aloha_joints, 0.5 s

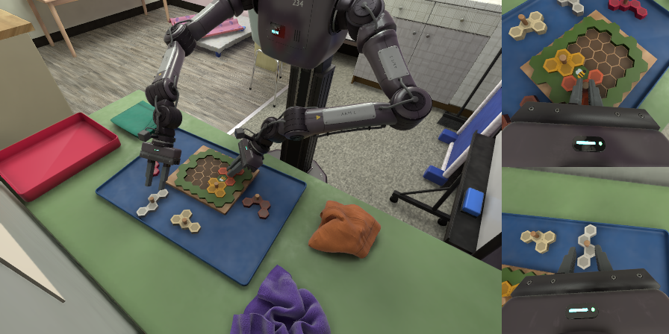R joints 62 23 -74 66 -35 -29 -96, 717 -56 68, 63 24 -74, 35 -93 -1, 36. L joints 48 51 -75 109 -31 -28 -105, 514 73 46, 49 -44 -75, -66 -75 0, 11. Torso joints 698. Base. Camera 950 504 710, -54 -43 -73, -63 78 1
[0.832, 0.893, -1.309, 1.895, -0.547, -0.489, -1.831, 0.10, 1.085, 0.406, -1.289, 1.146, -0.609, -0.500, -1.678, 0.32, 0.698, 0.000, 0.000, 0.000]

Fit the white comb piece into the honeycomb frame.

[0.831, 0.889, -1.311, 1.890, -0.544, -0.489, -1.833, 0.21, 1.090, 0.309, -1.316, 0.959, -0.550, -0.425, -1.739, 0.32, 0.697, 0.000, 0.000, 0.000]
